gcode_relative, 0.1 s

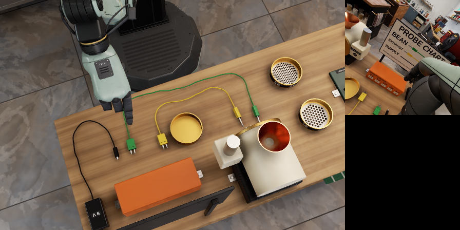R 690 -190 298, 0 0 -100, 100 0 0, 81, tips 20 -13 147, 20 121 150, 8 53 90, -13 48 80. Base. Camera 1085 -161 1187, -33 8 -94, 30 95 -2

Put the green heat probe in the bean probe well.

G91 G1 X0.0 Y0.0 Z0.0 A0.0 B0.0 C0.0 S81.1
M100 (base) 20.5 0.0 0.0
